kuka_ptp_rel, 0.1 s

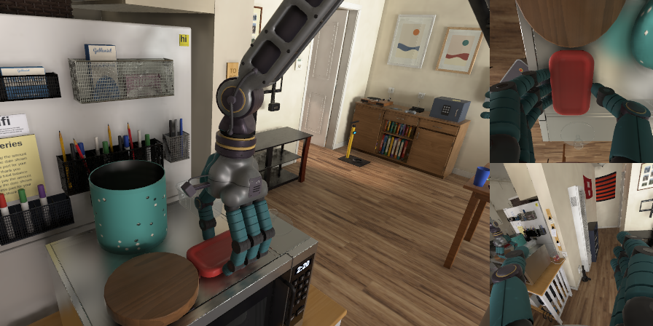R joints 20 19 -5 126 77 73 -50, 607 -95 660, 38 92 -7, 90 -38 -19, 202, tips 0 -119 232, 37 116 235, 0 116 235, -37 116 235. L joints 60 11 -18 116 -6 32 152, 144 763 360, -3 4 -100, 70 71 1, 91, tips 0 61 232, 37 -58 235, 0 -58 235, -37 -58 235. Torso joints 369. Camera -453 718 825, 92 2 -39, 5 -100 7

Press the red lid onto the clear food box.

L: PTP_REL {A1 -0.17, A2 -1.36, A3 0.48, A4 -0.06, A5 -0.70, A6 1.27, A7 -3.14}
L: GRIP(76.6)
